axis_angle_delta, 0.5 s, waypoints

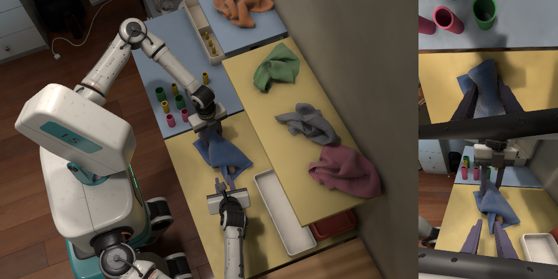R 406 -15 86, 14 75 -64, 98 -17 0, 30. L 437 183 21, 1 -9 -100, 99 12 0, 46. Base. Camera 267 -600 1515, 9 46 -88, 93 -35 -9

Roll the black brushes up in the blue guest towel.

right position: 1.1 -0.5 1.3; rotation: -0.73 0.22 0.65 2.1
left position: -0.1 0.0 4.2; rotation: 0.08 -0.14 -0.99 2.5; gripper: 6.0
base: 0.0 0.0 0.0
